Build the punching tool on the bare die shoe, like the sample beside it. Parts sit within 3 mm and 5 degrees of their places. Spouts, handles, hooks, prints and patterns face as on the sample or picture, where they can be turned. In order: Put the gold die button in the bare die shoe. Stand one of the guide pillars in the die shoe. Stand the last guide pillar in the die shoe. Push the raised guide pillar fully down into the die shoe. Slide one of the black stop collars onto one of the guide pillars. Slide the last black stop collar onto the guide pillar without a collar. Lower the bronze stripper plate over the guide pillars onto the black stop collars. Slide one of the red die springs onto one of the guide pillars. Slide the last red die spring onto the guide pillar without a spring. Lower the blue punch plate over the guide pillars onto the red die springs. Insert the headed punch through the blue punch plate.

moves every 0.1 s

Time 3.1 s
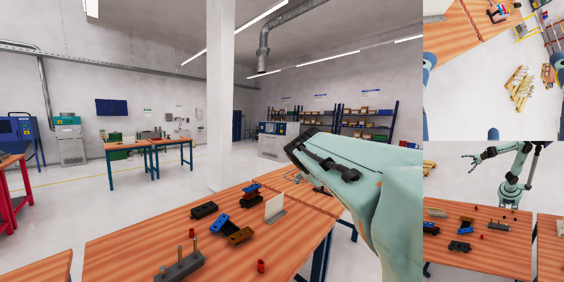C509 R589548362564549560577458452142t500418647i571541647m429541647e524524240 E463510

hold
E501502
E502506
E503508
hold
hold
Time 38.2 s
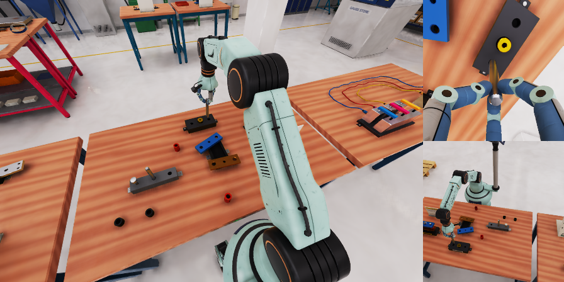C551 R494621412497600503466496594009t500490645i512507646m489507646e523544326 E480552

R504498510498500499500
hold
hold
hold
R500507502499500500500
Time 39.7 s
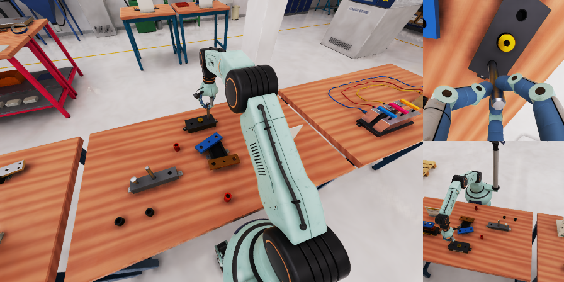C551 R495632415497600502466497594008t500491644i515503645m492509644e522553332 E480552

R500525500
R499510501t500517488i471493477m525480475
R498504500
R497503501499500500500
hold
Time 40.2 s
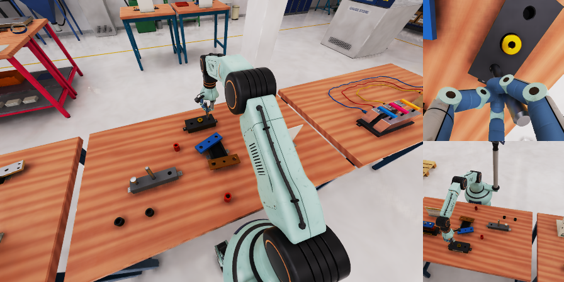C551 R495638414498600501466498594000t500498640i509494641m497507642e522555333 E480552

hold
hold
Rt500516488i471494478m524481475
Rt500510493i477498486m519484483
Rt500504497i484502492m512489490
Rt500498500i492506498m505493496
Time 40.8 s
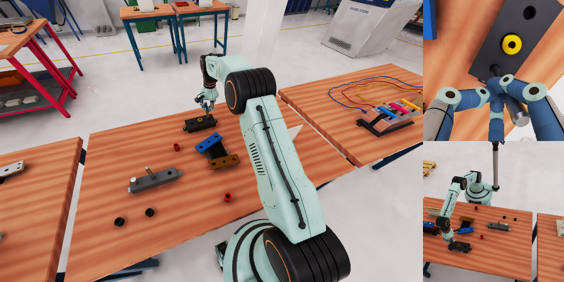C551 R495638414498600501466498594000t500497640i510494641m497507643e522555333 E480552

Rt500492503i499511502m497498501
Rt500491504i502513504m494501503
R498501500t500492504i501512503
Rm498501501
Rt500507496i489500495m511494493
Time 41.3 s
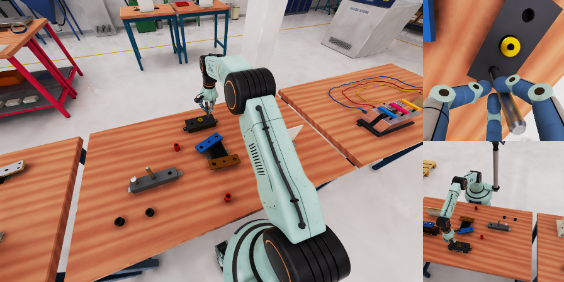C551 R495639414498600501466499594009t500488644i513502644m490507646e522555333 E480552

Rt500519488i476491483m525486480
Rt500525483i468487473m532482470
Rt500518489i476491482m524488480
Rt500511493i484495489m516493488
Rt500492504i505507506m495505505
Ri505508506
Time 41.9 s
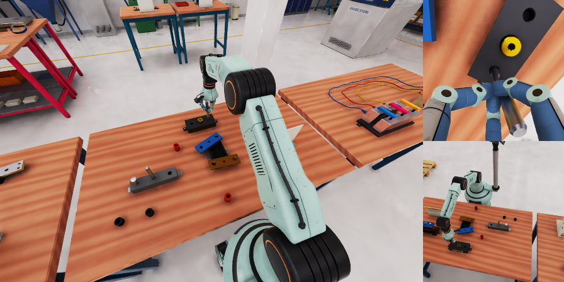C551 R495639414498600501466499594000t500492642i508501642m495503643e522555333 E480552

Rt500493504
Rt500497502i500504503m500503503
Rt500500501i497502501m503501501
R501500501t500502500i495500500m504500500
R502499500t500498500i498502499m502501499
